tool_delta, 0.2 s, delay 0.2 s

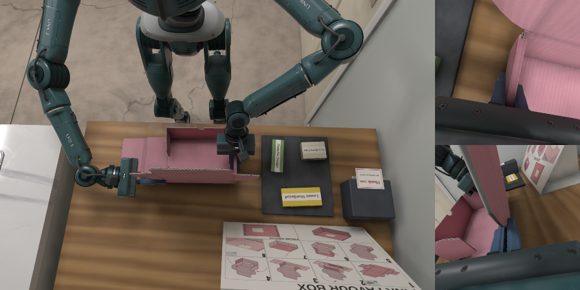R -189 849 179, 97 25 -1, -3 7 -100, 3. L 33 897 234, -1 90 -44, -100 0 3, 9. Base. Camera 920, -2 95 32, 100 3 0

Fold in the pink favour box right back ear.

R500494500498500490497 L499500503500501500499 B500500500
